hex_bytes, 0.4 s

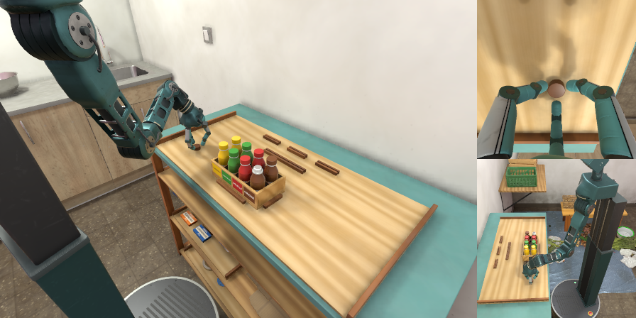R -199 540 907, 0 100 0, -99 0 -17, 37, tips 0 -26 153, 24 14 152, -23 13 153. Base. Camera 577, -2 57 82, 100 4 0

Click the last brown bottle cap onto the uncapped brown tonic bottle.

7FC80087A800800800E8C80083F8007DD7EC8018347E57F5800800800
